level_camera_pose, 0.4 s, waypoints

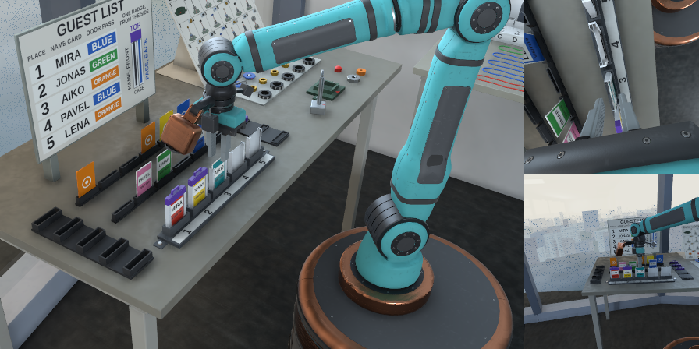R -57 771 1195, 0 100 0, 87 0 -50, 24. Camera 1666, 3 57 82, 100 -6 0
R486693549500600500587500450024

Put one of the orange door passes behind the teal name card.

R449689544500600500587500450024
